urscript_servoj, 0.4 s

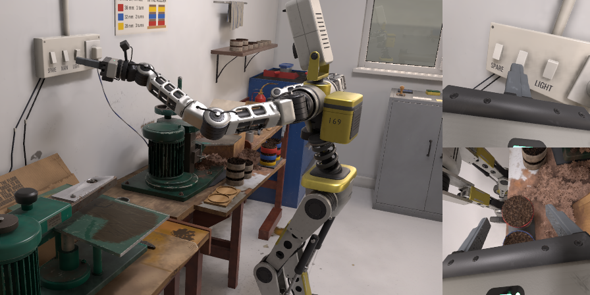R joints 73 84 -89 114 123 -70 93, 312 -261 927, -17 62 -77, 96 26 0, 100. L joints 74 56 -39 65 -2 -36 54, 649 607 1304, 81 56 17, 57 -82 0, 0. Torso joints 419. Base. Camera -474 1751 1518, 44 -85 -30, -88 -47 5
servoj([1.2795, 1.4706, -1.5572, 1.9936, 2.1488, -1.2154, 1.6247]) # right
rq_move(23) # right
servoj([1.2898, 0.9783, -0.6829, 1.1330, -0.0391, -0.6247, 0.9508]) # left
rq_move(255) # left
set_torso([0.419])
set_base([0.000, 0.000, 0.0000])

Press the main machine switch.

servoj([1.2793, 1.4676, -1.5574, 1.9901, 2.1494, -1.2164, 1.6247]) # right
servoj([1.4157, 0.8386, -0.6991, 0.8379, -0.0903, -0.4753, 0.8969]) # left
